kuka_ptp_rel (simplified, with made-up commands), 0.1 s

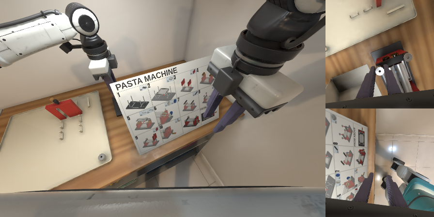R joints 126 42 -98 128 -59 87 155, 300 -140 230, 0 0 -100, -95 -32 0, 37. L joints 93 39 -86 90 92 -95 152, 506 198 138, 1 0 -100, 98 18 0, 24. Torso joints 390. Base. Camera 144 -1 491, 61 -1 -80, -2 -100 0

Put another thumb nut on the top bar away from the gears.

L: PTP_REL {A1 -0.51, A2 0.09, A3 -0.14, A4 0.15, A5 -0.39, A6 0.46, A7 0.03}
L: GRIP(1.2)
